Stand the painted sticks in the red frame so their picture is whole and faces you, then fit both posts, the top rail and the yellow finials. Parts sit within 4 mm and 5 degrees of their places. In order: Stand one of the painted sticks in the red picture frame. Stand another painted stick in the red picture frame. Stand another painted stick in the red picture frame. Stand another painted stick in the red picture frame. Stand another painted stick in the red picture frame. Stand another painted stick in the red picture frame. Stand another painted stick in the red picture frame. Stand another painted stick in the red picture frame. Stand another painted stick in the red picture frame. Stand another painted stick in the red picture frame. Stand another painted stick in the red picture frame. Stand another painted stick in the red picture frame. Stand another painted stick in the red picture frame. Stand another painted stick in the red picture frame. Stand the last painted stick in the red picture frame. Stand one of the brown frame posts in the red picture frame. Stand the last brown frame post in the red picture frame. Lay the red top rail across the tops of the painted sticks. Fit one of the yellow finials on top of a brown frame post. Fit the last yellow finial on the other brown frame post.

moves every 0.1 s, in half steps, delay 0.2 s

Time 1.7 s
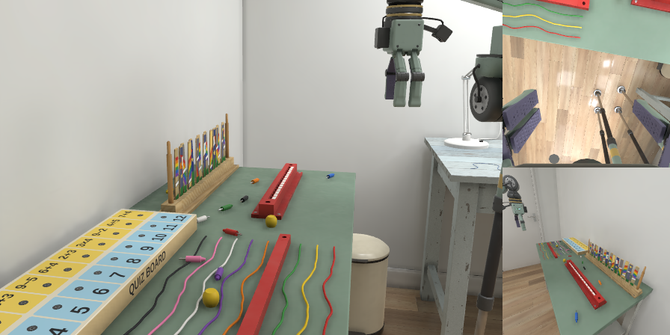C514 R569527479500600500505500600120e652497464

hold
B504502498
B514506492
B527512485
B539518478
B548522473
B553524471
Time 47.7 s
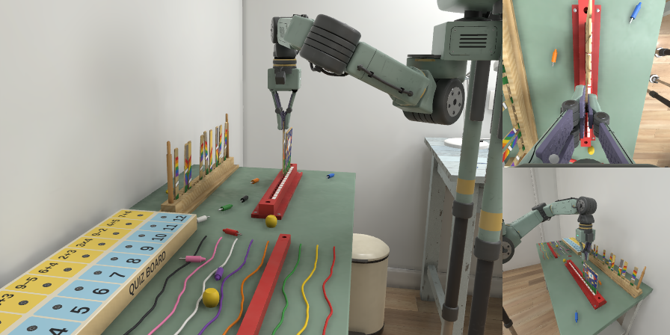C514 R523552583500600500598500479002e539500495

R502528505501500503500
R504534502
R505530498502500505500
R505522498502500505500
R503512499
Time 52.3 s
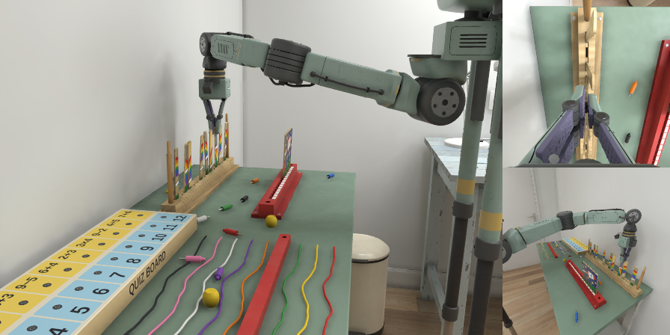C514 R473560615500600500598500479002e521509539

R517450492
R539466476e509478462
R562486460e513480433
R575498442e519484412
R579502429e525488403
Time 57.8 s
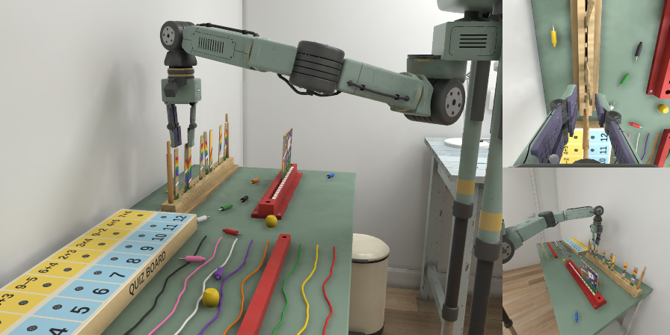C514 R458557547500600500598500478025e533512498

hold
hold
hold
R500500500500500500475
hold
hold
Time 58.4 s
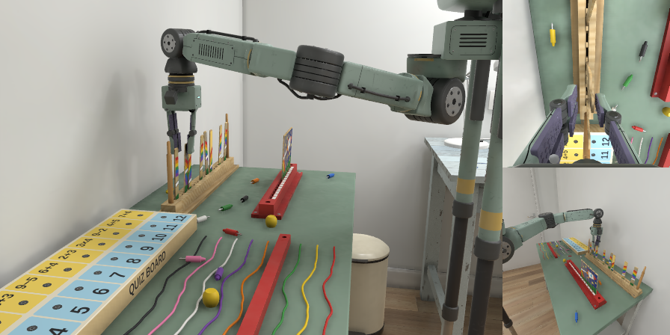C514 R458560547500600500598500478025e533513497

hold
hold
hold
hold
hold
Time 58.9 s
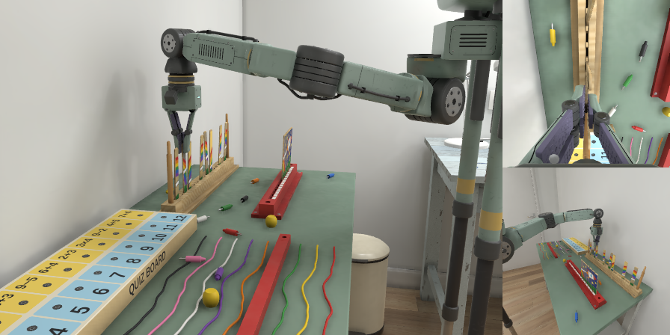C514 R458560547500600500598500478002e533513497

R500492500
R500478500
R503462499
R506450501
R523456502
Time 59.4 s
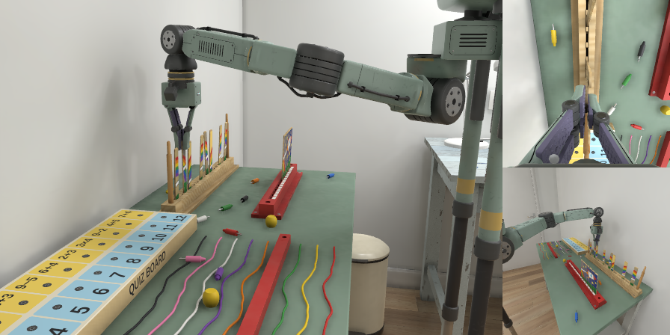C514 R458557547500600500598500478002e533512497

R551474504e524480471
R574492512e533486458
R585500526e532492460
R593502538e527498466
R594504543e523496473
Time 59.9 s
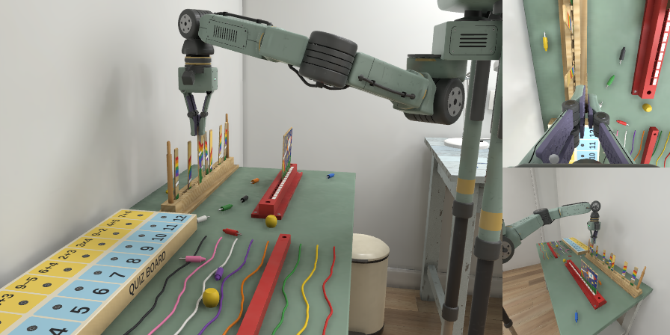C514 R471550549499600500598501478002e537507492

R594504545e521492479
R592504544e516492485
R592504544e511494490
R594504545e510492493
R594504545e505490498
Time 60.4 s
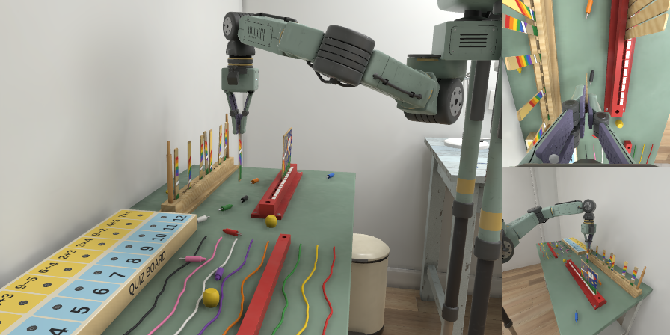C514 R495551560499600500598501478002e544505485

R589504545e503486503
R575502539
R552502526
R528502515
R512500508
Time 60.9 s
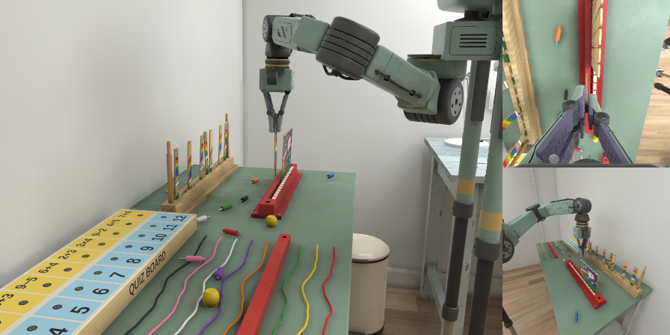C514 R518551571499600499598501478002e545502485

R504500502
hold
hold
R500510504
R499520506
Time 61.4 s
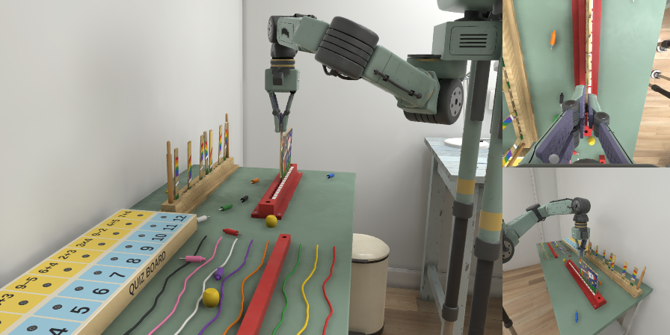C514 R520552572500600500598500478002e545502486

R501530503
R503534499501498503500
R505530498502498505500e505510489
R507524499502500505500e507504490
R504512500
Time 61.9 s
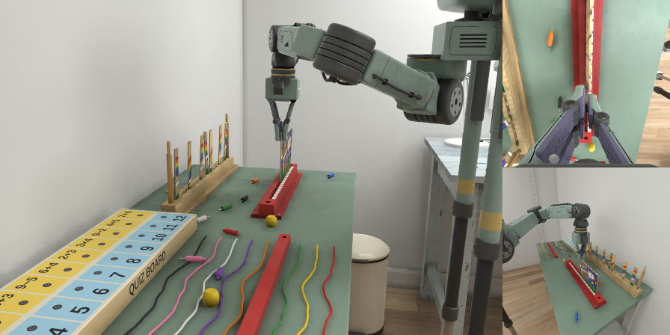C514 R521558573499600500598501479002e544505485

hold
hold
R502500501500500500510
R502500501500500500509
R500500500
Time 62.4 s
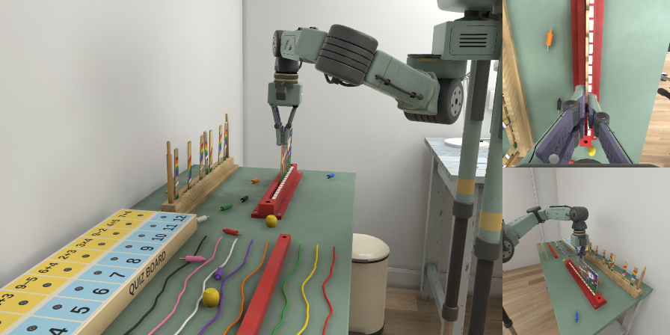C514 R522561573497600501598503479002e545505484

hold
R498498499500500500510
R500484500
R498468499
R492456503
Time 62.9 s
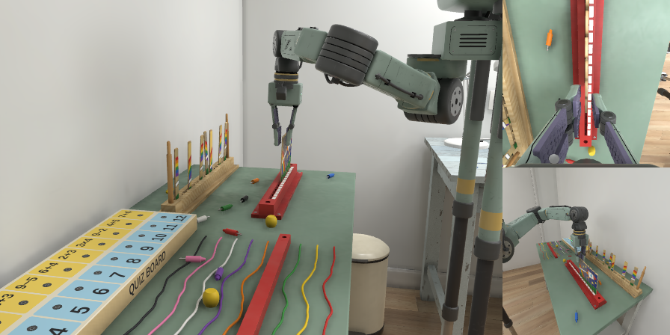C514 R522560573497600501598503479017e545505484

R481454509e498478514
R454470518e483484527
R428488526501500498500e468496540
R411498532499500497500e460504550
R405500534e458506558
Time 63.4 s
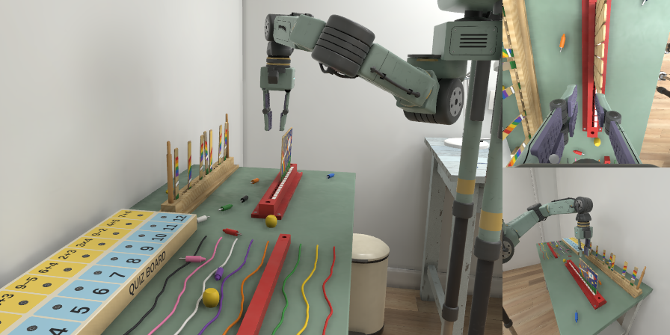C514 R514550575497600501598503479025e543501488

R402500536500500500500e458506562
R399500537500500500500e459510565
R399500537500500500500e460510572
R400500535500500500500e466508574
R408502533e472506571
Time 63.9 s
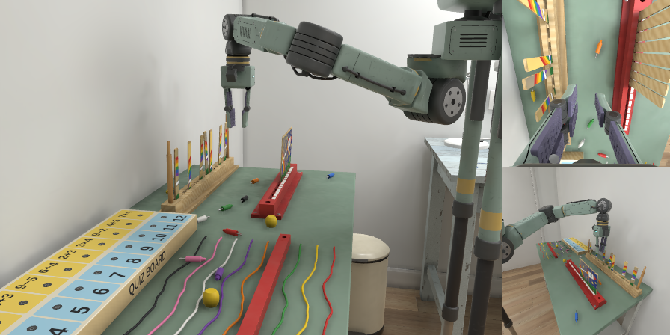C514 R488550585500600500598500479025e532503504

R421508528499500502500
R450526519
R473544510
R490548502
R496540500
